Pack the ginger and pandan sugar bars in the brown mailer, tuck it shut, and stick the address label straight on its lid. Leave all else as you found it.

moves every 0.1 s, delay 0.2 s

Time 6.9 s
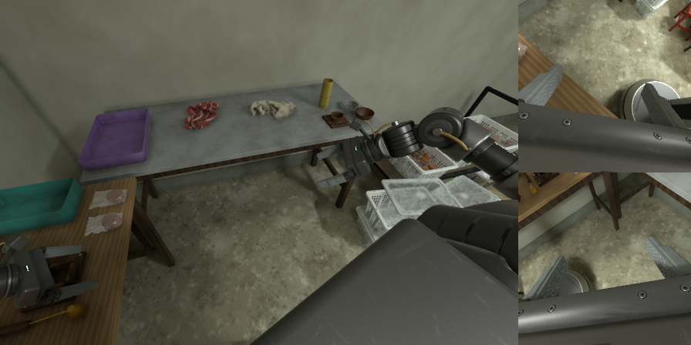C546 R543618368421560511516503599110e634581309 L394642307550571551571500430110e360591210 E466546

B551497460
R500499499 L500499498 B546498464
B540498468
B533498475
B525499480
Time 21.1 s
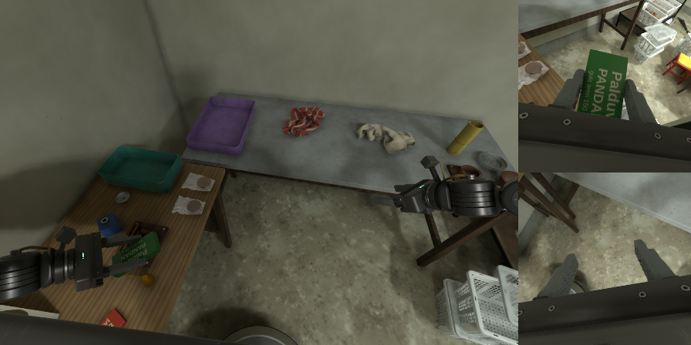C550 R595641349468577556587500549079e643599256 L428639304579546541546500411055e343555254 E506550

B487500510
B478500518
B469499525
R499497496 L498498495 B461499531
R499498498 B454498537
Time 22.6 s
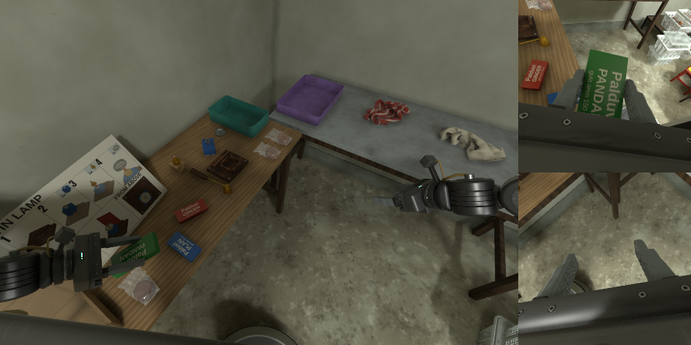C550 R595641349468577556587500549079e644600258 L428639304579545541546500411055e344555261 E506550

B435497550
B441497545
B446498542
B453498538
R502501501 B460498531
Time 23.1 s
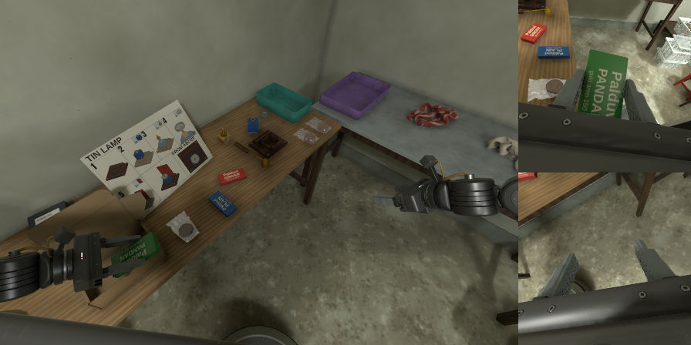C550 R595641350468577556587500549079e643600257 L428639304579545541546500411055e343555255 E506550

B468499526
L501500502 B477499517
R502502501 L502500503 B486499510
R502502502 B494499506
B502499509
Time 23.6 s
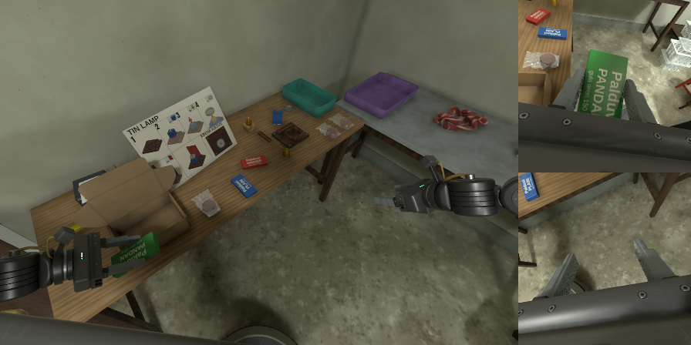C550 R595641350468577556587500549079e643600258 L428639305579545541546500411055e343555257 E506550

B510500520
R499501502 L499500501 B518500536
L498501500 B525500549
B530501559
R498501503 B535502570
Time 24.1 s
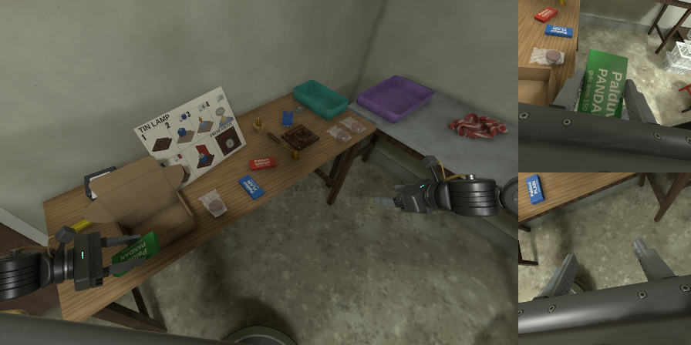C550 R595641349468576556587500549079e643600257 L428638305579546541546500411055e342555255 E506550

B539503577
L499500500 B542503580
B543503581
B544504582
B543504581
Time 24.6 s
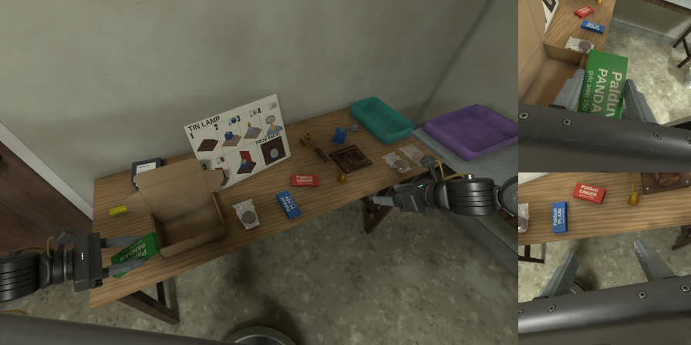C550 R594641349468577556587500549079e642600257 L428639304579546541546500411055e342555254 E506550

B540503575
B535503565
B531503558
B525502547
R501499498 B519502531
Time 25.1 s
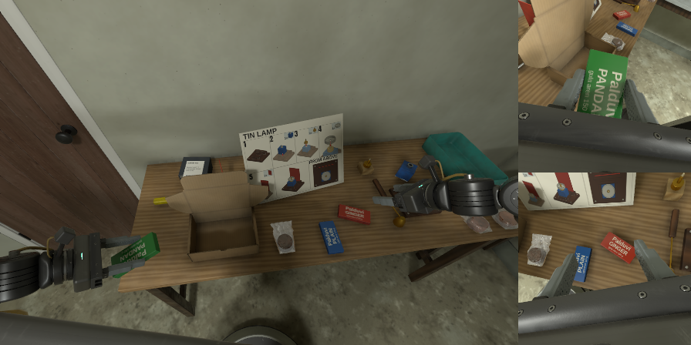C551 R594641349468577556587500549079e643600256 L428639304579546541546500411055e343555254 E506550

L501499499 B512501518
R502499497
R502499497 L502498499
L501498498
hold
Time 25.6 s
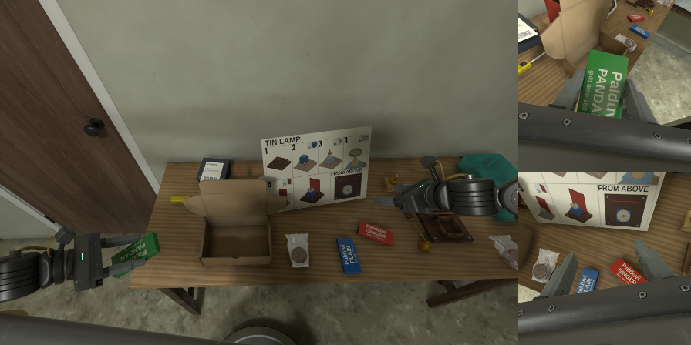C551 R595641349468577556587500549079e643599256 L428639304579546541546500411055e343555254 E506550

hold
hold
hold
hold
hold
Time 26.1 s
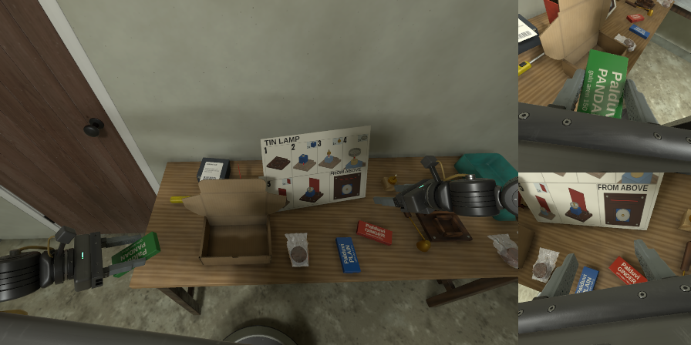C550 R595641349468577556587500549079e643599256 L428639304579545541546500411055e343555254 E506550

hold
hold
R504511498500497500500 L509504505500502501500 B500500500
R510523495500494500500 L519510509499504503500
R517538491500491500500 L532516514499507505500
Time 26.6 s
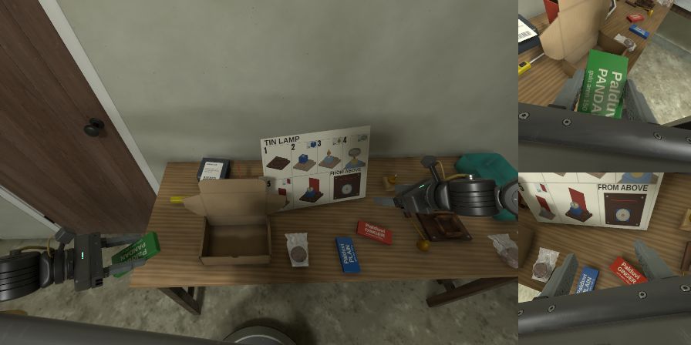C550 R595642349468577556586500550079e643600256 L429639305579546541546500411055e343556254 E506550

R521546489501489501500 L539520518498508506500
R522553487501487501500 L544522521498510507500
R522553488501487500500 L544522521498510507500
R522553488500487500500 L544523521498510507500
R521550489500488500500 L544523521498510507500
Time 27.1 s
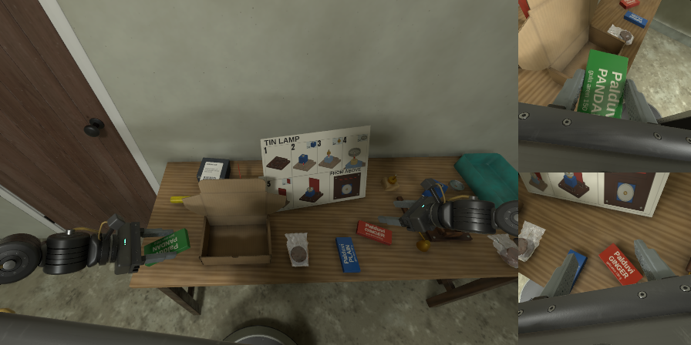C550 R603662344458576550577500564079e643602250 L446648313579553529534501406055e346574260 E506550

R518542490501490500500 L545523521498510507500
R514532492501492500500 L545523521498510508500
R508518495 L544523521498510508500
L543524521499509507500
L540528519499508506500
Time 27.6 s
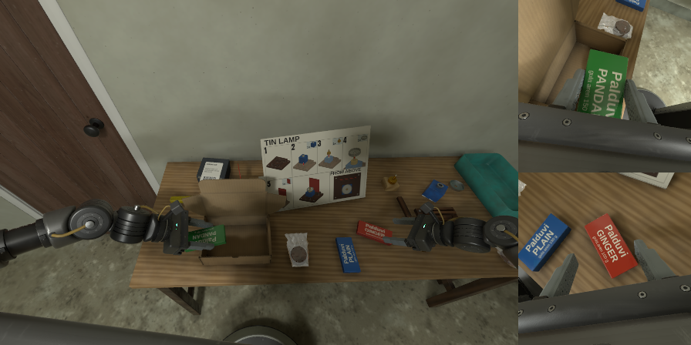C550 R612683340449575542564500577079e640606254 L468660323576564514517501401055e362597278 E506550

R500499500 L535532517499507505500
L526537513499506504500
L516540509
L509542506500501501500
L505542503
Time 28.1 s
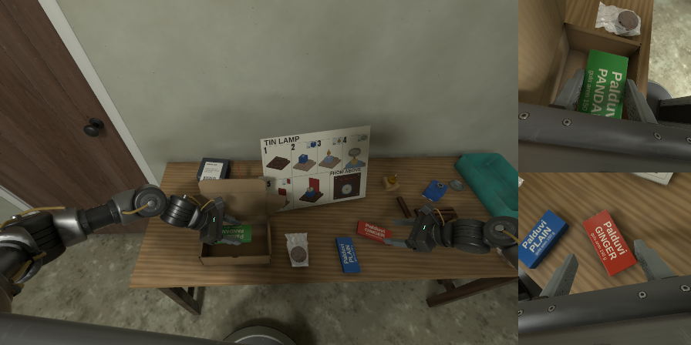C550 R612684339450575542564500577079e639606254 L485678333571570503504500400055e387611296 E506550

L503535503
L501528501
L500522501
L500519500500500501520
L500512500
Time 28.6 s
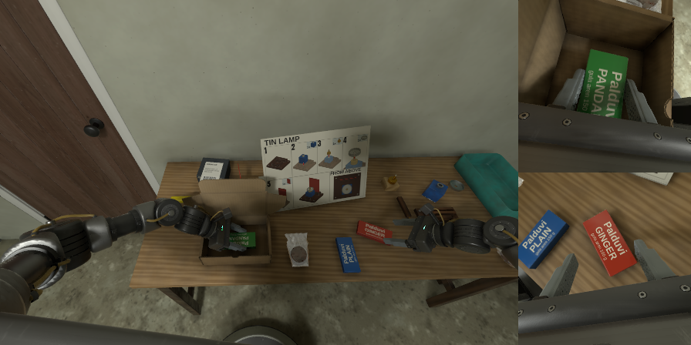C550 R613684339450576542564500577079e639606254 L487694334571570502503500400055e395616296 E506550

hold
hold
hold
hold
R494510505500499500503
R487520511
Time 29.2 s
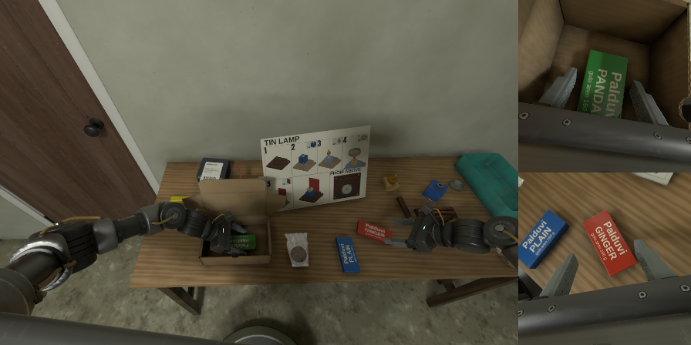C550 R613684340450575542564500577079e639606255 L487698334571571502503500400075e398618296 E506550

R481526515e483510523
R482527515e485506523
R483525514e485504523
R486522512500500500496e485505521
R491513508e490503513 L500500499
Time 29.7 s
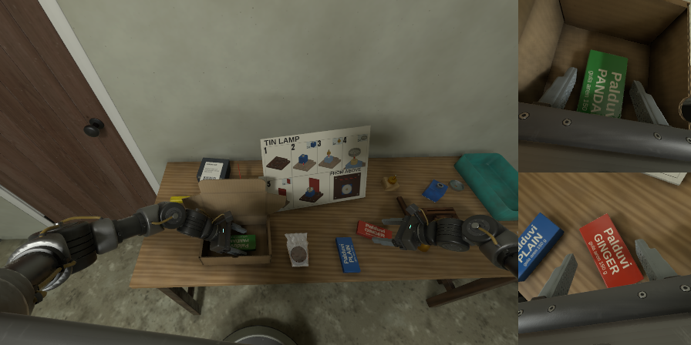C550 R606694345449575541563500578082e632609265 L487698334570571502504500400075e398618296 E506550

Re496501504
R500500500500501499496
R500500499
R500500499500500500496
hold
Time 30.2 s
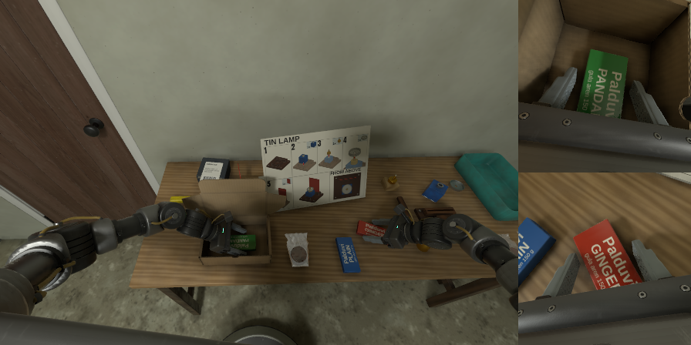C550 R603698348449575541563500577074e629610268 L487698334571571502504500400075e397618296 E506550

R500500500500500500496
hold
R500500500500500500496
hold
R500500500500500500496
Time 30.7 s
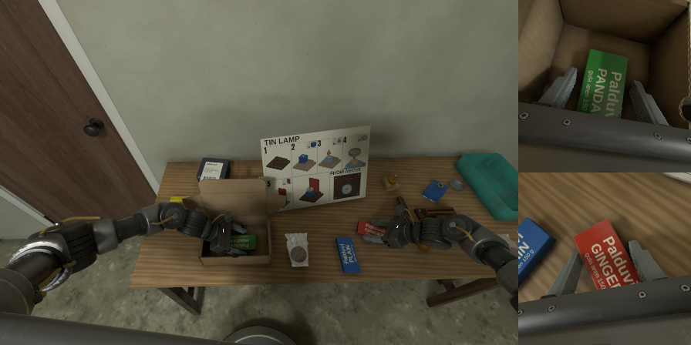C550 R603699348449576542563500577063e629610268 L487698334571571502503500400075e397618296 E506550

hold
R500500500500500500496
hold
R500500500500500500496
hold
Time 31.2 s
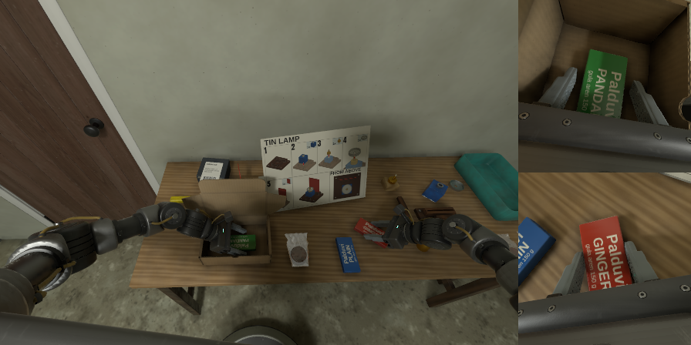C550 R603699348449576542563500577055e629610268 L487698334571571502503500400075e397618296 E506550

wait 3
R502488498 L499489500
R503475496 L497476499500500500497
R498460491 L490463496
R487455485500499500500 L481456491500499499500
R471461480500498500500 L474452488497497499500
